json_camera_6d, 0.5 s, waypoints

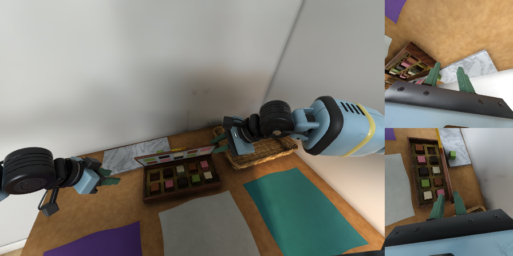R 80 63 484, -58 41 71, -19 -91 36, 22. L -273 165 470, 28 38 88, -82 -39 43, 40. Base. Head -6 43. Camera 525, 0 -73 -68
{"right": {"position": [0.080, 0.063, 0.484], "rotation": [-0.794, -0.075, -0.603, -0.191, -0.911, 0.365], "gripper": 0.022}, "left": {"position": [-0.273, 0.165, 0.470], "rotation": [-0.505, 0.839, -0.200, -0.817, -0.390, 0.425], "gripper": 0.040}, "base": [0.000, 0.000, 0.000], "head": [-0.101, 0.749]}

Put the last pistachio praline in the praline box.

{"right": {"position": [0.080, 0.063, 0.484], "rotation": [-0.794, -0.075, -0.603, -0.192, -0.911, 0.365], "gripper": 0.022}, "left": {"position": [-0.281, 0.126, 0.520], "rotation": [-0.736, 0.653, 0.178, -0.374, -0.613, 0.696], "gripper": 0.040}, "base": [0.000, 0.000, 0.000], "head": [-0.103, 0.748]}
